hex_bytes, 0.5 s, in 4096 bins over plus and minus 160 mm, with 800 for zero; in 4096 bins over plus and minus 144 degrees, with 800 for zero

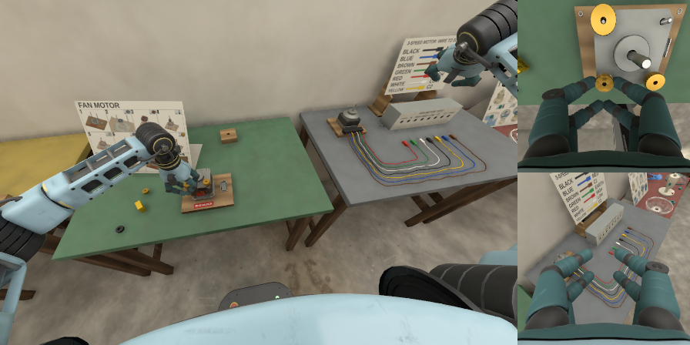R 518 205 492, 58 57 58, 71 0 -71, 28, tips 18 -22 131, 19 22 131, -19 22 131, -19 -23 131. L -250 505 317, 0 100 0, 99 0 15, 19, tips 18 18 130, 19 -17 130, -19 -7 126, -19 6 127. Base. Camera 1444, 0 79 61, 100 0 0

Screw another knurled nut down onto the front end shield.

800800800800800800BFF800800800800800800800800800800800800880730803804800B84F848018178208007D383B8007C184580084183E800800800
